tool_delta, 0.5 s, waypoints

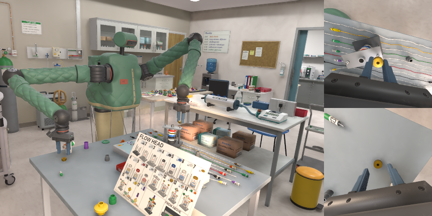R -534 589 1249, 0 100 0, -97 1 23, 50. L 151 459 1555, 0 100 0, 70 1 -72, 25. Base. Camera 642, 1 23 97, 100 -5 0

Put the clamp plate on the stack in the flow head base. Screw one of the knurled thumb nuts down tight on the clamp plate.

R500500500499500501500 L500500500500500505491 B500500500
